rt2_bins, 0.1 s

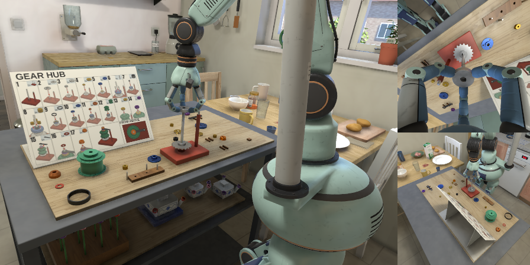R 324 123 180, 1 0 -100, 91 41 1, 33, tips 0 -25 132, 21 12 131, -21 12 131. Base. Camera -295 715 466, 62 -68 -39, -71 -70 8

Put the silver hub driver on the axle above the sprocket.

0 128 128 128 128 128 128 222 128 128 128 128 128 128 128 128 128 128 128 128
